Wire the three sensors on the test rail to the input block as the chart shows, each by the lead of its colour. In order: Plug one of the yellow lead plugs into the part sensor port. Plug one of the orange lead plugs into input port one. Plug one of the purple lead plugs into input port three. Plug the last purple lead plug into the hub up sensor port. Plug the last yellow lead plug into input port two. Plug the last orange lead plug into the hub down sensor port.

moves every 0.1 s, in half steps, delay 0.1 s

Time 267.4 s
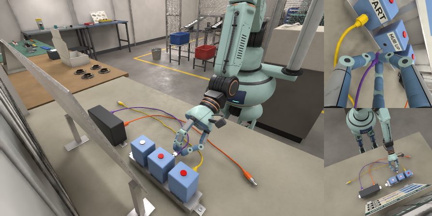C533 R513597336439554442421458544010t500485647i508504644m489509647e569484405

R492500490500504500500
R489498489499504498500
R489500489
R490500491
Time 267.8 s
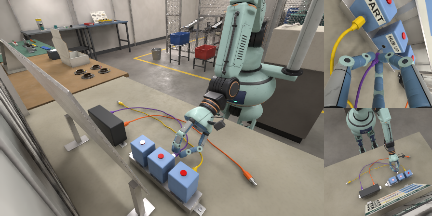C533 R511597334438555444422459546010t500485647i508504644m489509647e569485404

R493500494
R495500498
R497500499
hold
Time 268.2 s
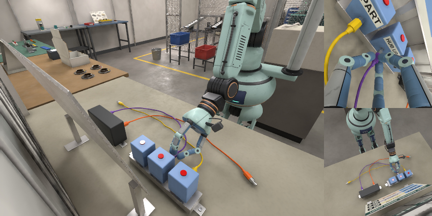C533 R510597333438555444421459546010t500485647i508504644m489509647e568486404

hold
hold
R500500500496500506500t500505498i498499499m505492497
R500502500490500513500t500506498i497499499
